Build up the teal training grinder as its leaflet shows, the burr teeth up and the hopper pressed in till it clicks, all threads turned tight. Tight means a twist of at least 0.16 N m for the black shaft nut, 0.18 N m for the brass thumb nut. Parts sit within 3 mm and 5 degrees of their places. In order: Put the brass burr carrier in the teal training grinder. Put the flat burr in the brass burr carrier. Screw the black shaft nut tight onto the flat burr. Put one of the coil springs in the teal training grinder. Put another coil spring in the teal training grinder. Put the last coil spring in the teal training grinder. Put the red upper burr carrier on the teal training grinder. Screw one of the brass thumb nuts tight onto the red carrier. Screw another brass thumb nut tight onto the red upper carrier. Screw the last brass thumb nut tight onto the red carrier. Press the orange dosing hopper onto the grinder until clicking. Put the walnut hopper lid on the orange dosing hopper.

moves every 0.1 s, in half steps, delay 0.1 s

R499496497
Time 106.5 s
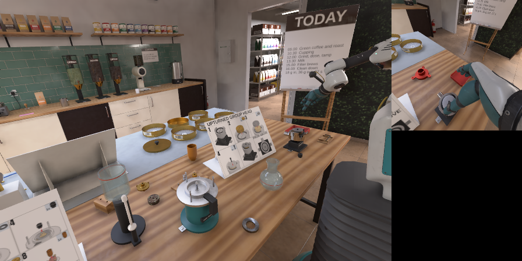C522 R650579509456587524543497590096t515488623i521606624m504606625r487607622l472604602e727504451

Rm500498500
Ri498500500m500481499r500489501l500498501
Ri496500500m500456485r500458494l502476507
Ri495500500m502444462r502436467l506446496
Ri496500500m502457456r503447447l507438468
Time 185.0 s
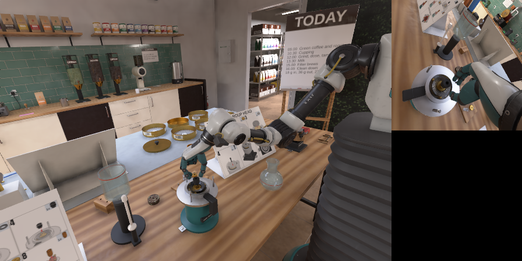C522 R488602390500600500400500502025t515526624i523567625m506564624r490540566l478539559e581582424

R496498437
R506496438
R536496454t513506501
R562496482t513512500
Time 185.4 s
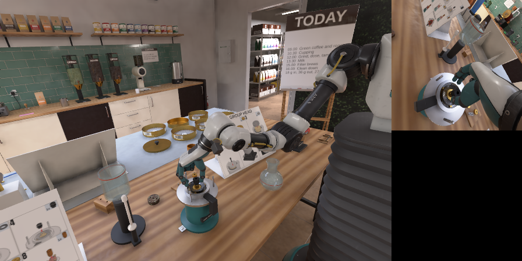C522 R489602378500600500400500502029t513523625i524567625m506567625r490540566l478539559e581581411

R554500520t504504500
R526496546t499501500
R510500565m499494499
R500502575t498499500m497488498
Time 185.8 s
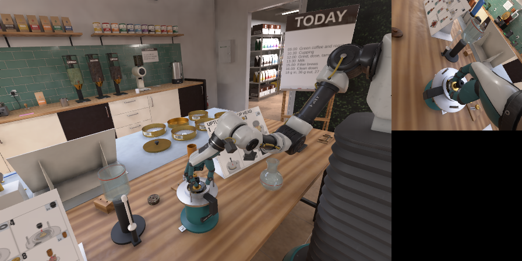C522 R495602382499600499400499501033t516527625i525570626m508580628r490540566l478539559e585585420

R472502554m497483496
R444500524i496488498
R450494480m500500499
R478496449i500499500m501503501
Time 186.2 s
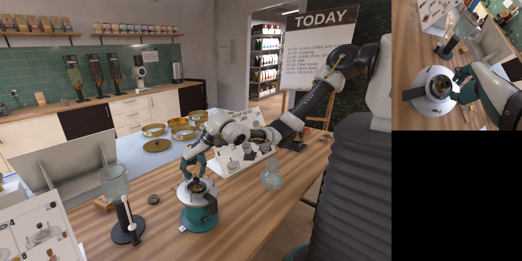C522 R488602390500600500400500502024t515526625i524567625m505564624r490540566l478539559e581582424

R498498435
R507496439
R536496454t513505500
R561496480t514512499
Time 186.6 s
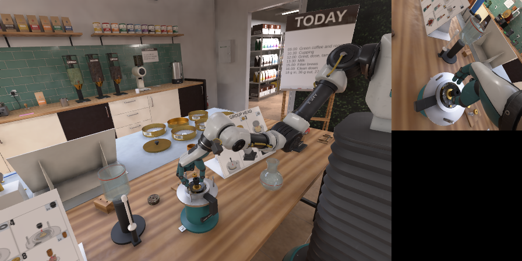C522 R488602379500600500400500502032t510520625i524567625m507567625r490540566l478539559e580581413

R555500518t504504499
R526496546t500501500
R510498565t498499501
R500500575m496490498
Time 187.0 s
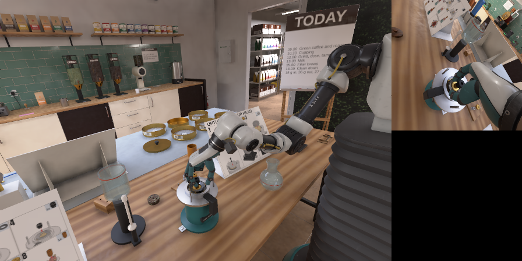C522 R495602382499600499400499501033t516527624i525569626m509580628r490540566l478539559e585585420

R472502554m497483496
R446500525t499500500i496488498
R452494480i498494499m500499500
R478496449i499499500m500503501
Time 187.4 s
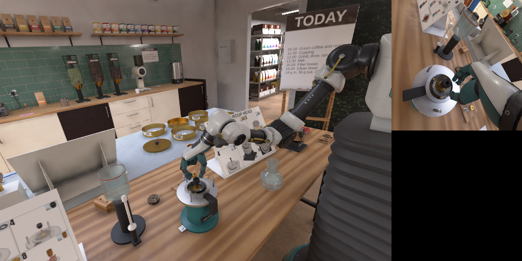C522 R487602389500600500400500502024t515526625i524566625m506564624r490540566l478539559e580581421

R496498437i500501500
R503496439
R518496462t513506500
R529496491t515512499
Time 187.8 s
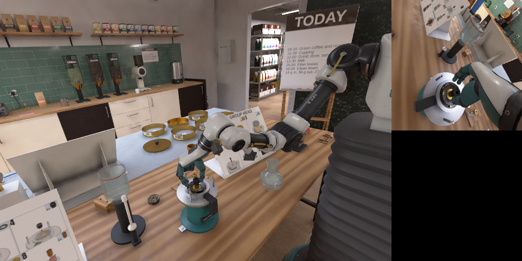C522 R488602379500600500400500502030t512523625i524567625m506567625r490540566l478539559e580581411

R526498522t505505499
R514496533t499501500
R506496524t497499500
hold
